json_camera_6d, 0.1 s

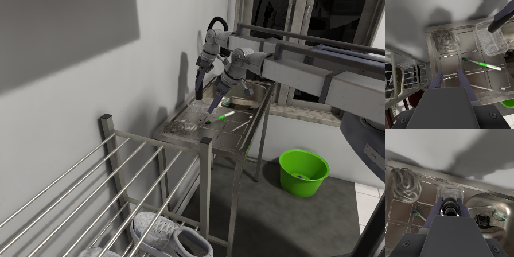R 27 -200 1227, -28 77 58, 26 -52 81, 34. L 79 -82 1013, -35 62 71, 50 -52 70, 36. Camera 1387, -1 -84 -54
{"right": {"position": [0.027, -0.200, 1.227], "rotation": [-0.925, -0.376, 0.055, 0.259, -0.519, 0.815], "gripper": 0.034}, "left": {"position": [0.079, -0.082, 1.013], "rotation": [-0.794, -0.594, 0.127, 0.498, -0.516, 0.697], "gripper": 0.036}}

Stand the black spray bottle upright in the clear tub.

{"right": {"position": [0.027, -0.187, 1.235], "rotation": [-0.925, -0.376, 0.055, 0.259, -0.519, 0.815], "gripper": 0.032}, "left": {"position": [0.080, -0.069, 1.021], "rotation": [-0.794, -0.594, 0.127, 0.498, -0.516, 0.697], "gripper": 0.036}}
